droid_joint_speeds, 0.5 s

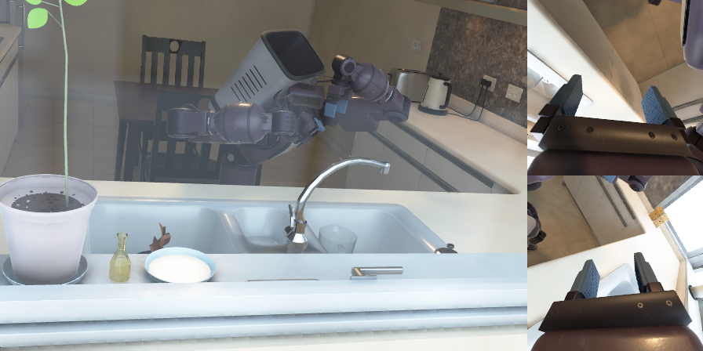R joints -44 80 100 116 -4 71 -123, 502 -388 402, 16 95 -28, 64 12 76, 56. L joints 147 28 -45 110 -61 115 -55, 451 -81 411, 0 0 -100, 0 100 0, 94. Torso joints 54. Camera 1223 -2114 919, -42 84 -35, 86 49 14

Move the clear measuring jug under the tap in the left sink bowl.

[-0.05, -0.03, -0.21, 0.08, 0.14, -1.30, 0.06, 0.40, 0.00, 0.00, 0.00, 0.00, 0.00, 0.00, 0.00, 0.00, 0.000]
